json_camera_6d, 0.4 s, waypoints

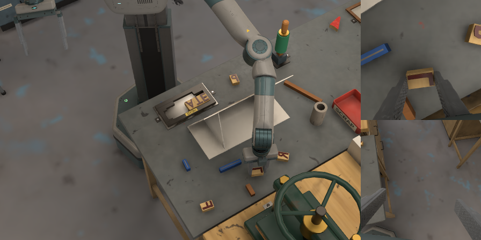R -478 -254 1718, 12 90 42, -99 16 -4, 128. L 315 207 1980, 5 54 84, 99 -14 3, 49. Base. Camera 2682, -5 -54 -84
{"right": {"position": [-0.478, -0.254, 1.718], "rotation": [0.105, 0.413, -0.905, -0.987, 0.156, -0.043], "gripper": 0.128}, "left": {"position": [0.315, 0.207, 1.980], "rotation": [-0.130, -0.828, 0.546, 0.990, -0.138, 0.026], "gripper": 0.049}, "base": [0.000, 0.000, 0.000]}

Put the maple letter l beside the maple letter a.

{"right": {"position": [-0.478, -0.254, 1.718], "rotation": [0.105, 0.412, -0.905, -0.987, 0.156, -0.044], "gripper": 0.128}, "left": {"position": [0.201, 0.135, 1.892], "rotation": [-0.130, -0.830, 0.542, 0.991, -0.134, 0.032], "gripper": 0.039}, "base": [0.000, 0.000, 0.000]}
